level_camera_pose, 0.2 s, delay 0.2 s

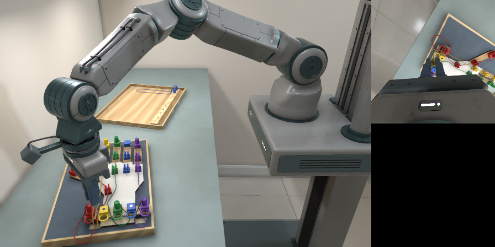R -200 437 467, -1 100 0, -65 -1 76, 11. Base. Camera 569, 0 49 87, 100 1 0
R450609367499600500435499576011 B500500500

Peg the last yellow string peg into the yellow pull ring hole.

R450615376499600500419499559000
